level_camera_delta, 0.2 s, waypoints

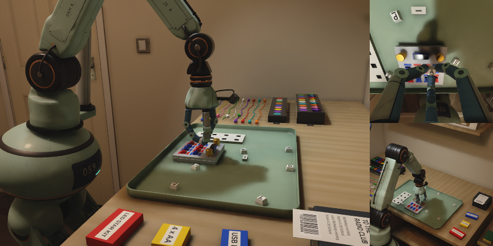R 41 282 844, 1 100 -1, -74 0 -67, 15, tips 0 -15 146, 15 9 147, -13 7 146. Base. Camera 352, -1 27 96, 100 4 0

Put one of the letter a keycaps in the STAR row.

R490506517501502501485t500505498i492495496m507496497 B500500500
